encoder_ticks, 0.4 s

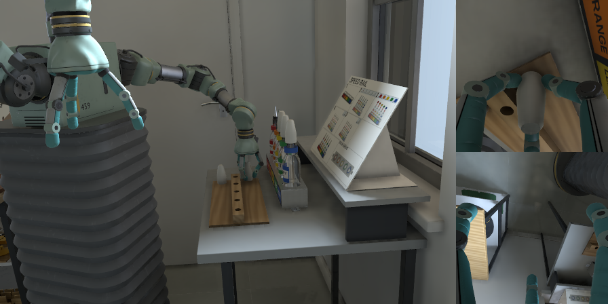R joints -14 134 15 116 -76 83 97, 378 -358 400, 0 0 -100, 0 100 0, 142, tips 0 -82 147, 71 41 147, -71 41 147. L joints 59 72 -90 99 -125 75 32, 389 457 33, 0 0 -100, 92 39 0, 29, tips 0 22 146, 21 -12 146, -19 -11 146. Torso joints 448. Base. Camera 828 -875 516, -35 90 -27, 94 34 -7
1885,3569,2221,3369,1186,2989,3152,142,0,-82,147,71,41,147,-71,41,147,2725,2872,1028,3177,621,2896,2414,29,0,22,146,21,-12,146,-19,-11,146,448,0,0,2048

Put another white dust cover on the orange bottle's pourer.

1886,3569,2221,3369,1186,2989,3153,142,0,-82,147,71,41,147,-71,41,147,2838,2931,1064,3258,622,3068,2344,14,0,12,142,8,-4,140,-6,-4,140,448,0,0,2048
